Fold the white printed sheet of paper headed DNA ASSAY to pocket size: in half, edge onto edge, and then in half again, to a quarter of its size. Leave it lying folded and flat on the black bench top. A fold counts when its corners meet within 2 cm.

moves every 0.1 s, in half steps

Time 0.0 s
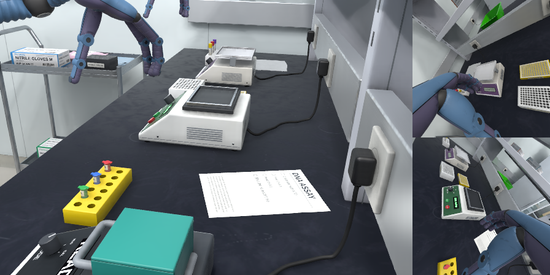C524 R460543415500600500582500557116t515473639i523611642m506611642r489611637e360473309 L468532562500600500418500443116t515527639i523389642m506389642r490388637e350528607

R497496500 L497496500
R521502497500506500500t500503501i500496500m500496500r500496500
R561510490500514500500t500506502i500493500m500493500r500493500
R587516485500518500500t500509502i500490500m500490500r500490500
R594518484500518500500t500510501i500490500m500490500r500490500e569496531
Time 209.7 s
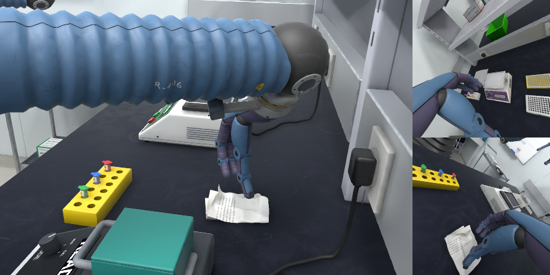C524 R515578386501600498467503594057t515505644i523577642m506577642r489578638e413514318 L468500562500600500418500443116t515527639i523389642m506389642r490388637e357520590

R503498503500464500500
R504500504500464500500
R504498504500464500500
R504498504500464500500
R503496503500466500500
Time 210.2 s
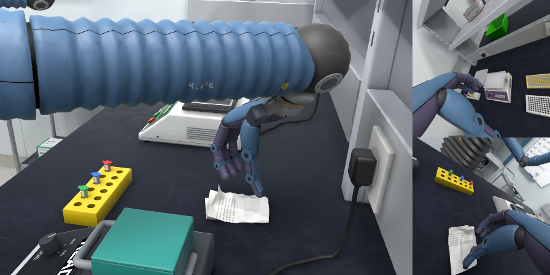C524 R517579387502600499435502576057t515505644i523577642m506577642r489578638e420517326 L468500562500600500418500443116t515527639i523389642m506389642r490388637e357520590

R501496501500480500500
R499496501499494501500
hold
hold
R497494500t500495499i500501500m500507500r500507500
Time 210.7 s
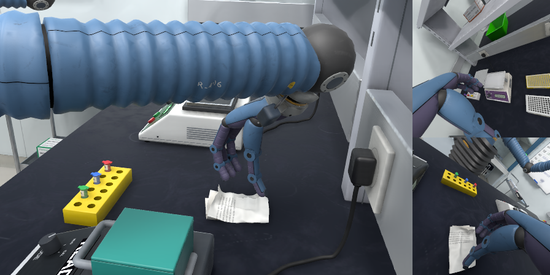C524 R517579387501600499430502572057t515505644i523577642m506577642r489578638e422518329 L468500562500600500418500443116t515527639i523389642m506389642r490388637e357520590

hold
hold
hold
Rr500501500
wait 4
R496510501
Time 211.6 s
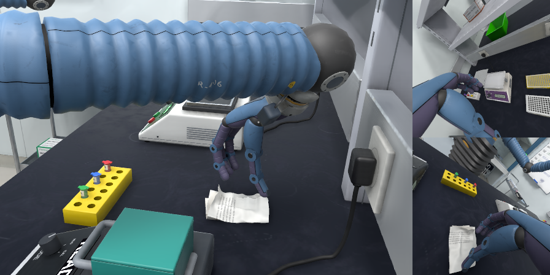C524 R517579387501600499431502572066t514501643i523578642m506584642r489585638e422518329 L468500562500600500418500443116t515527639i523389642m506389642r490388637e357520590

R496522501
R494526503501500501500
R494522503
R491518502503500500500
R489514502
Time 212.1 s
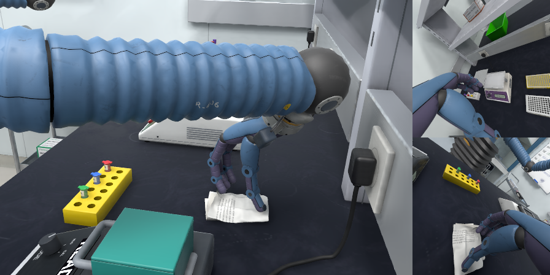C524 R516586387500600500431500572066t514501643i523578642m506584642r489585638e422519329 L469500562500600500418500443116t515527639i523389642m506389642r490388637e357520590

R491512502
R493512504501500501500
R494512503
R494510500
R496504501
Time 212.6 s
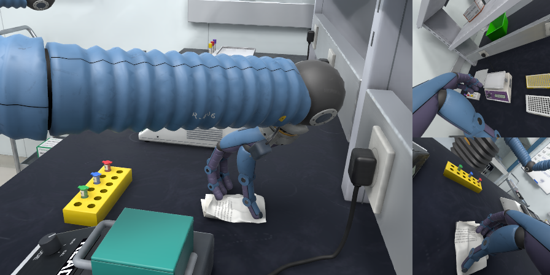C524 R515590388500600501431499572066t514500643i523578642m506584642r489585638e422520328 L468500562500600500418500443116t515527639i523389642m506389642r490388637e357520590

hold
hold
hold
Ri500508500m500510500r500509500
hold
Ri500507500
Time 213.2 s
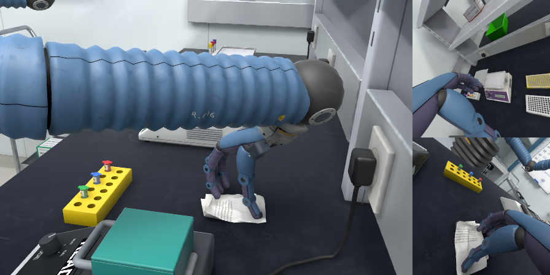C524 R515590388500600500431500572073t514500643i523583642m506592642r489592638e422520328 L468500562500600500418500443116t515527639i523389642m506389642r490388637e357520590

hold
hold
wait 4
R494500497500490500500
R493500495500484500500
R494500497501488501500
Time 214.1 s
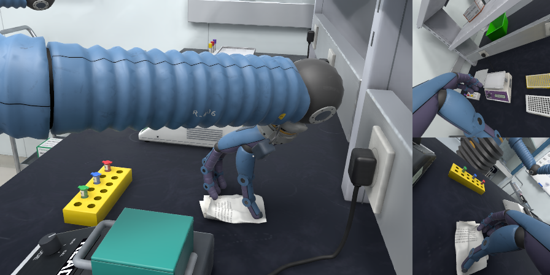C524 R514590387500600500426500567075t514500643i523586642m506594642r489594638e422521329 L468500562500600500418500443116t515527639i523389642m506389642r490388637e357520590

hold
hold
R497488500
R497474500500498500500
R497464500500494500500e511492512
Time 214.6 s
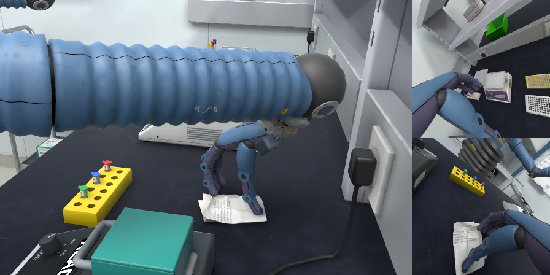C524 R514588387500600500425500566075t514500643i523586642m506594642r489594638e422520329 L469500562500600500418500443116t515527639i523389642m506389642r490388637e357520590

R496460501500488500500
R497460503500482500500
R500468503500474500500
R503476503499470499500
R503482503499468499500
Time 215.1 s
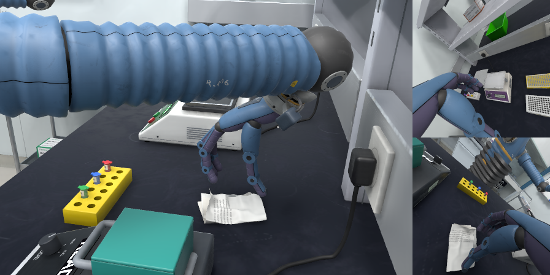C524 R515580387501600500412500548075t514500643i523586642m506594642r489594638e425518332 L468500562500600500418500443116t515527639i523389642m506389642r490388637e357520590

R503486506499466499500
R503488506499464499500
R504488504497464500500e525502536
R504488504499466501500e523486533
R500492503500480500500
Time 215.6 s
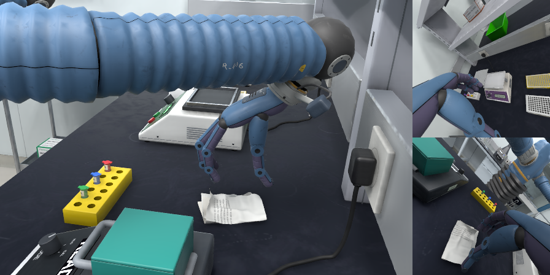C524 R517578388500600500402500518075t514500643i523586642m506594642r489594638e429517338 L468500562500600500418500443116t515527639i523389642m506389642r490388637e357520590

hold
hold
hold
Rt500501500i500497500m500492500r500491500
Rm500489500r500490500
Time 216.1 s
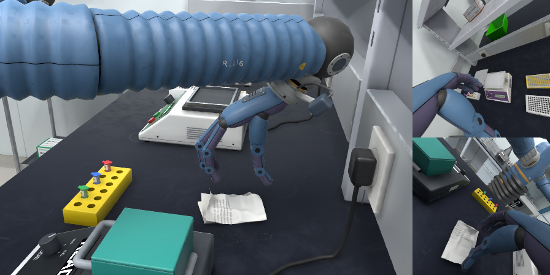C524 R516578388501600500402501518071t514501643i523584642m506590642r489589638e430517338 L468500562500600500418500443116t515527639i523389642m506389642r490388637e357520590

R499494501
hold
hold
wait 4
Ri501488500m500488500r500487500
R496496501500498500500
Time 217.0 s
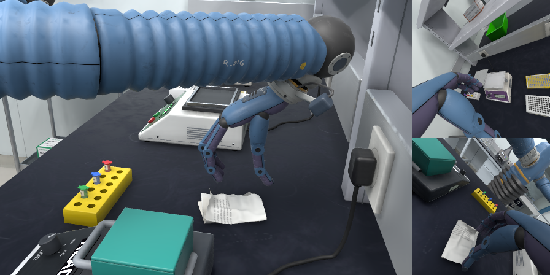C524 R517578388501600500402501518064t515502643i523580642m506580642r489581638e430517338 L468500562500600500418500443116t515527639i523389642m506389642r490388637e357520590

Ri500488500m500489500r500489500
Ri499494500
hold
hold
hold
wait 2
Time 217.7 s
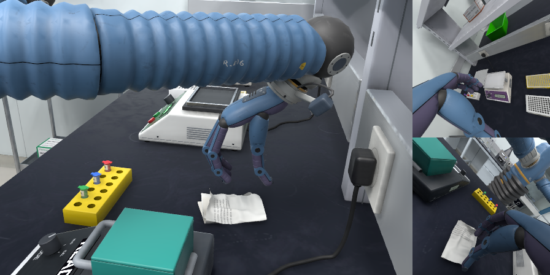C524 R516578389501600500401501517052t515502643i523568642m506569642r489570638e430517339 L468500562500600500418500443116t515527639i523389642m506389642r490388637e357520590

R490506504499496501500
R483516505500492503500e507504510
R484522506501490504500e507504513
R487520504501492504500
R490522504
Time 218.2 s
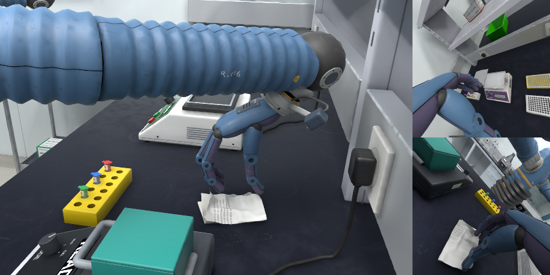C524 R514583390497600500401497510052t515502643i523568642m506569642r489570638e430517339 L468500562500600500418500443116t515527639i523389642m506389642r490388637e357520590

R493520501
R496518501
R497516500
R499514501
R497512500
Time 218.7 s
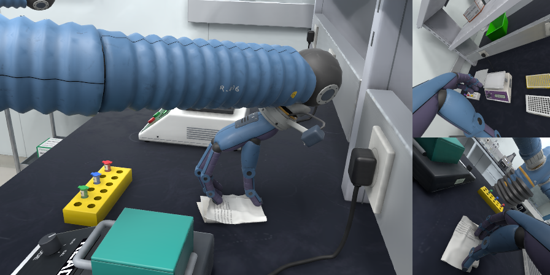C524 R513589390497600500401497510052t515502643i523568642m506569642r489570638e430519339 L468500562500600500418500443116t515527639i523389642m506389642r490388637e357520590

R496506501
hold
hold
hold
Ri500513500m500512500r500513500
hold
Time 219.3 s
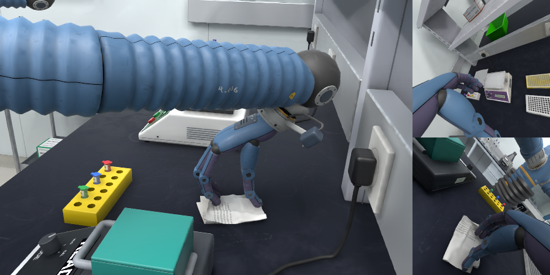C524 R513589390498600500401498510059t515502643i523574642m506576642r489577638e430519339 L468500562500600500418500443116t515527639i523389642m506389642r490388637e357520590

Ri500513500m500512500r500513500
Ri500509500m500509500r500508500
hold
hold
hold
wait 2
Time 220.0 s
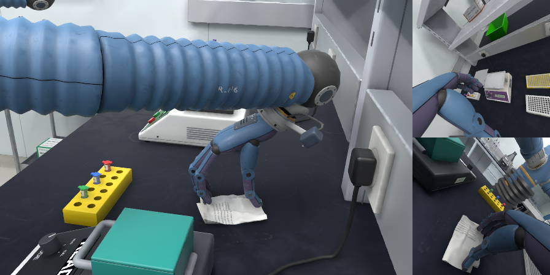C524 R513589390498600500401498510070t515502643i523586642m506588642r489588638e430519339 L468500562500600500418500443116t515527639i523389642m506389642r490388637e357520590

R497502500500500497500
R496504501500500494500
R494502500499500496500
hold
hold
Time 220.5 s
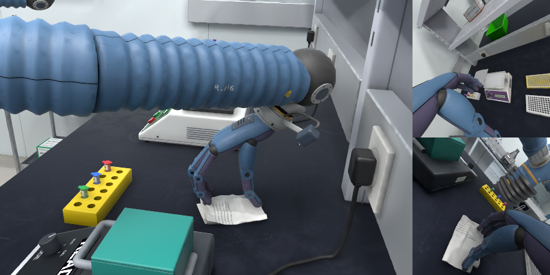C524 R513590390501600500401501511070t514502643i523586642m506587642r489588638e429519338 L468500562500600500418500443116t515527639i523389642m506389642r490388637e357520590

R497488500
R497476500500502500500
R497464500500508500500
R496460501500516500500
R496464498500524500500
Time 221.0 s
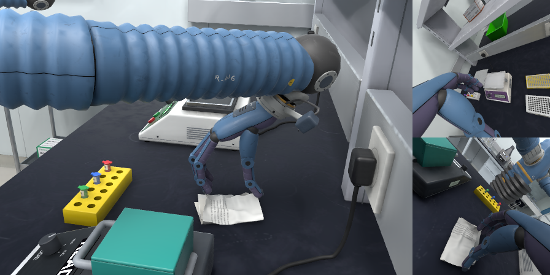C524 R513583390501600500402501519070t515502643i523586642m506588642r489588638e428518337 L468500562500600500418500443116t515527639i523389642m506389642r490388637e357520590

R499468496500530497500
R502476493501534499500
R503482492500536500500e499494496
R503488492500536500500
R503488492500536500500
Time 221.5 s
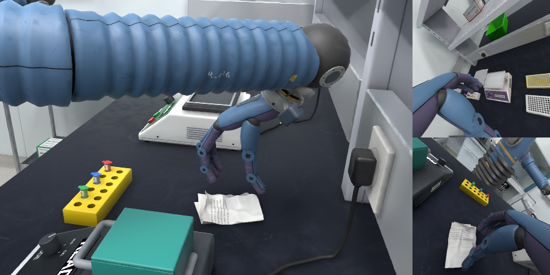C524 R515579388501600499413501549070t515502643i523586642m506588642r489588638e425516333 L468500562500600500418500443116t515527639i523389642m506389642r490388637e357520590

R502488490500536500500
R502488490501536499500
R502488490501534499500
R503488492499532499500
R500492494500520500500
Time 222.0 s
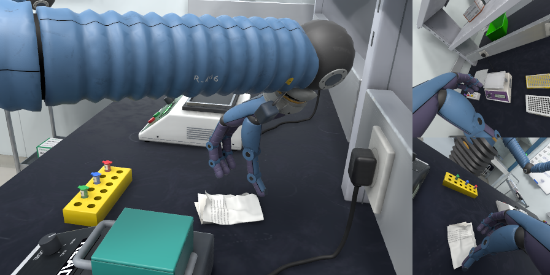C524 R516577385501600498432502573070t515502643i523586642m506588642r489588638e421515327 L468500562500600500418500443116t515527639i523389642m506389642r490388637e357520590

hold
R496496501
hold
R496496501499504499500t500502500i500498500m500498500r500498500
R489498500499516499500t500505501i500495500m500495500r500495500
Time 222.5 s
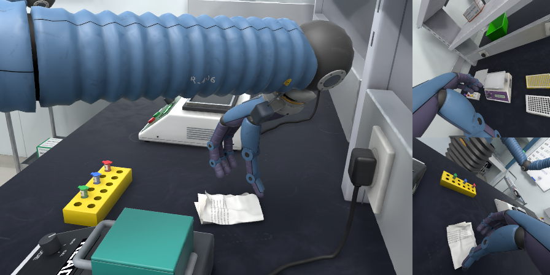C524 R516578385501600498435502576068t515503643i523585642m506587642r489587638e421515326 L468500562500600500418500443116t515527639i523389642m506389642r490388637e357520590

R480500499500530500500t500505501i500492500m500492500r500492500
R476500498501536499500t500505501i500490500m500490500r500490500
R473500497501536499500t500504500i500489500m500489500r500489500
R475500499501536499500t500503500i500495500m500495500r500495499
R476502500501538499500t500504500i500496500m500495500r500495499
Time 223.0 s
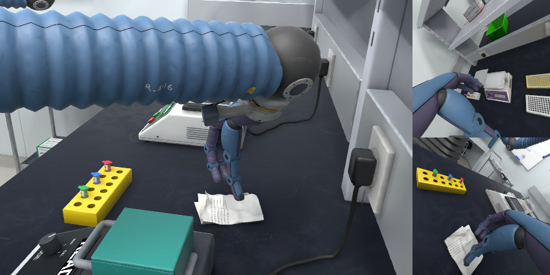C524 R511579384501600498459502591048t515510644i523572642m506573642r489574638e412513317 L468500562500600500418500443116t515527639i523389642m506389642r490388637e357520590

R476502500500538500500t500509501i500495499m500497499
R476502498500538500500t500501500i500499500m500499500r500499500
R476502498501536499500t500499500m500499500r500499500
R476500498501534499500i500501500
R483498499501522499500
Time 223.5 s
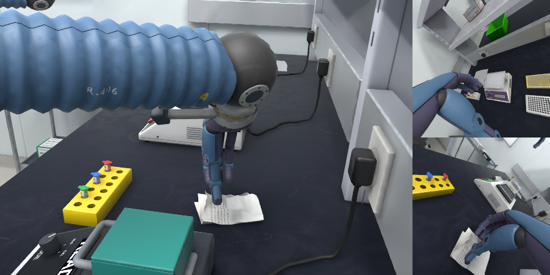C524 R504580384501600498495502600043t515512644i523570642m506571642r489571637e401510308 L468500562500600500418500443116t515527639i523389642m506389642r490388637e357520590

hold
hold
hold
R497504500
R496514501
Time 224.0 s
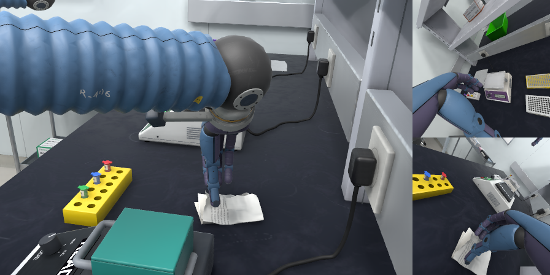C524 R504582384501600498496502600043t515512644i523570642m506570642r489571637e400510307 L468500562500600500418500443116t515527639i523389642m506389642r490388637e357520590

R496518501
R496516501
R496512501
R496510501
R496508501
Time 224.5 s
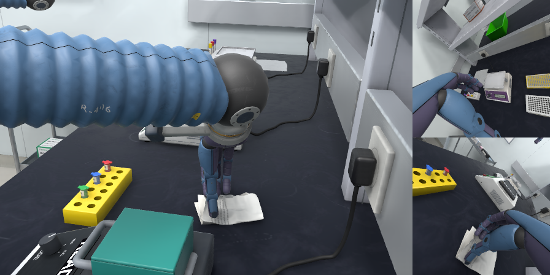C524 R504587384501600498496502600043t515512644i523570642m506570642r489571637e400510307 L468500562500600500418500443116t515527639i523389642m506389642r490388637e357520590

R496508501
R494506500
R494506500
R496508501
R496508501
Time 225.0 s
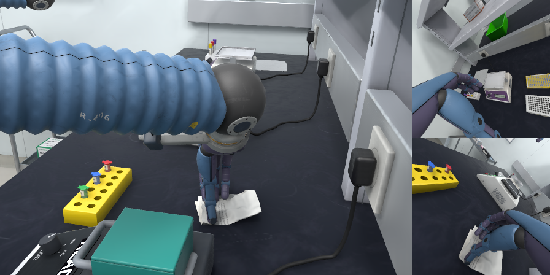C524 R503590384501600498496502600044t514511644i523570642m506570642r489571637e400510307 L468500562500600500418500443116t515527639i523389642m506389642r490388637e357520590

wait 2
Rt501502500
Ri501501501m500501501
R497504500500500500500t502502500
R496504501499500499500
R496504501497500497500m500501500
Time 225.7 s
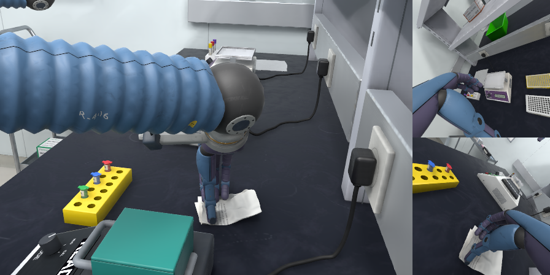C524 R503590384502600497496503600043t515512644i523570642m506570642r489571637e400510307 L468500562500600500418500443116t515527639i523389642m506389642r490388637e357520590

R496504501i500501501
hold
hold
Rt501504500i500495500m500496500r500496500
hold
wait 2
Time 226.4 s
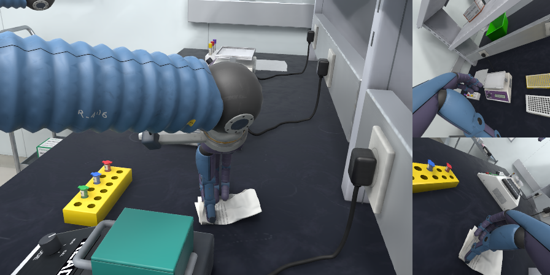C524 R503589384503600497496503600038t515514644i523568642m506567642r489567637e400510307 L468500562500600500418500443116t515527639i523389642m506389642r490388637e357520590

hold
hold
hold
hold
hold
Rt500498500i500506500m500507500r500507500
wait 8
R497492500
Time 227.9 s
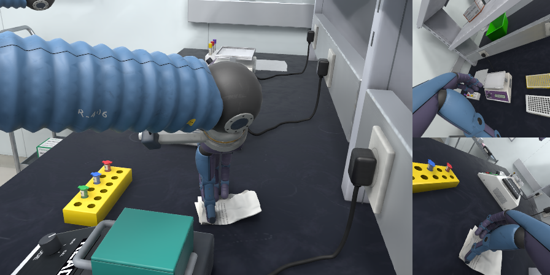C524 R503590384503600497496504600043t515514644i523570641m506573642r489574637e400510307 L468500562500600500418500443116t515527639i523389642m506389642r490388637e357520590

R497478500
R496468498500504500500
R493462498500508500500
R493462498500512500500
R493464498500512500500
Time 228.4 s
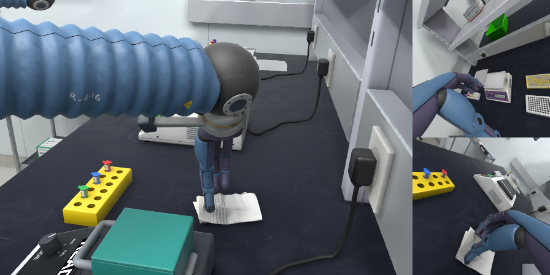C524 R503583384502600496502504600047t515512644i523574642m506574642r489574637e398509306 L468500562500600500418500443116t515527639i523389642m506389642r490388637e357520590

R496476498500508500500
hold
hold
hold
R494502500500494500500i500498500m500499500r500499500
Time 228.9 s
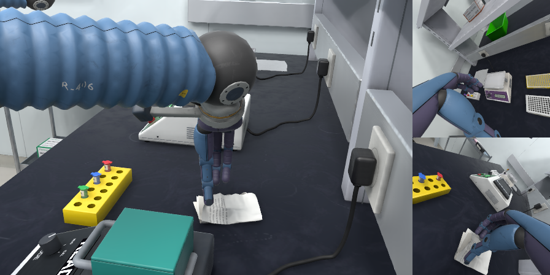C524 R503581383502600496505504600047t515512644i523574642m506574642r489574637e397509305 L468500562500600500418500443116t515527639i523389642m506389642r490388637e357520590

R493508501501490499500t500502500i500499500r500497500
R493512501500492500500t500510501i499495499m500497499
R494512503500494500500t499500500i500498500m500498500
R494512503
R496512501
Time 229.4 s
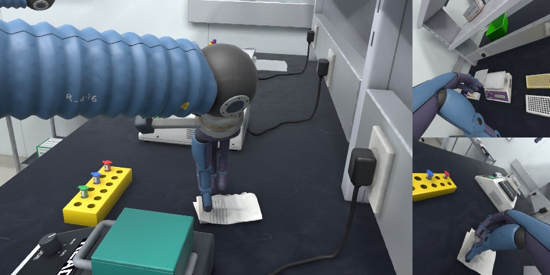C524 R502585384502600497499503600041t515514645i523570642m506571642r489571637e398509305 L468500562500600500418500443116t515527639i523389642m506389642r490388637e357520590

R496512501
R494510503t500499500
R494510503
R496510501
R496510501
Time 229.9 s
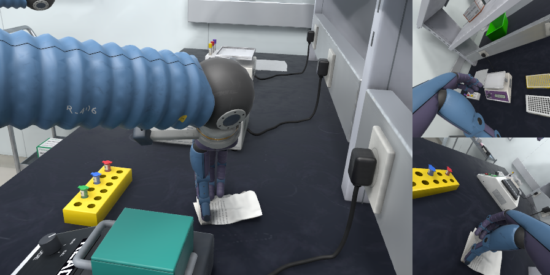C524 R501589384502600497499503600044t514512644i523570642m506571642r489571637e398509306 L468500562500600500418500443116t515527639i523389642m506389642r490388637e357520590

R496508501
hold
R497502500t501502500
Rt501504501i500499500m500499500r500498500
Rt501510501i499496499m500498499r500495500
Rt501515501i499493498m500496499
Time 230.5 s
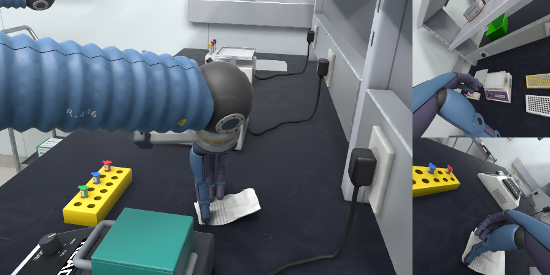C524 R501590384503600497499503600043t514511644i523570642m506570642r489569637e398509306 L468500562500600500418500443116t515527639i523389642m506389642r490388637e357520590

Rt501513501i499494499r500496500
Rt501509501r500496500
Ri500498501m500498501r500495500
Rt501503501
Rt501502501i501500501r500497500
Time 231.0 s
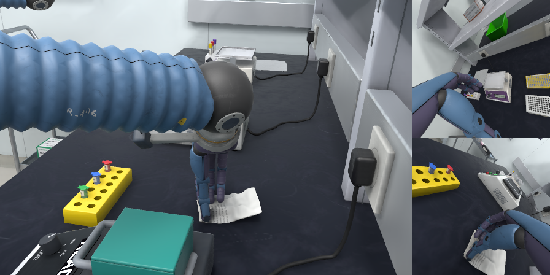C524 R501589384503600496499504600031t514518645i522563641m506565642r489562637e398509306 L468500562500600500418500443116t515527639i523389642m506389642r490388637e357520590

Rt501502500m500499500r500498500
Rt501501500
R496496501
R496486501r500499500
R497476500t500501500
R500468500
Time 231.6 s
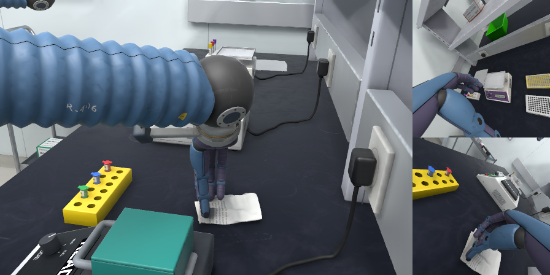C524 R501587384502600497499503600031t515518645i523563642m506565642r489560637e398509306 L469500562500600500418500443116t515527639i523389642m506389642r490388637e357520590

R503466500t500499500i500502501m500501501r500506500
R504464502t500495499i500506500m500505500r500510500
R507464502t500494500i500506500m500506500r500510500
R507462502m500504500
R504472502t500497500i500502500
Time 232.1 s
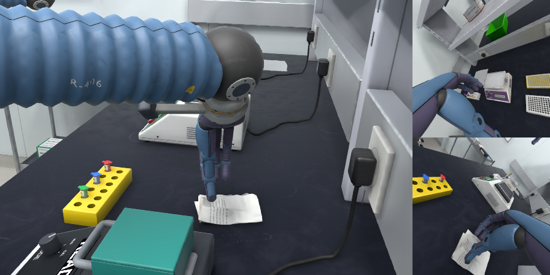C524 R503579384502600497499503600042t515513644i523570642m506570642r489571637e398509306 L468500562500600500418500443116t515527639i523389642m506389642r490388637e357520590

R500486500
hold
hold
R479468501t500499500i500501500m500501500r500501500
R457438501t500495499i500505500m500505500r500505500
R442424499t500492499i500508500m500508500r500508500e464490473
